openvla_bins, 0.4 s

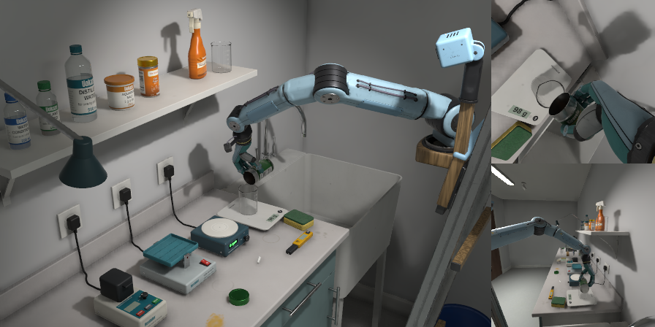R 32 32 2138, 63 72 30, -63 24 74, 51, tips 15 13 124, 21 79 125, 4 79 126, -12 78 122, -28 75 109. Camera 1068, -1 -91 -41

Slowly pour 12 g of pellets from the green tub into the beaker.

126 126 124 145 134 115 96 128 128 128 128 128 128 128 128 128 128 128 128 128 128 128
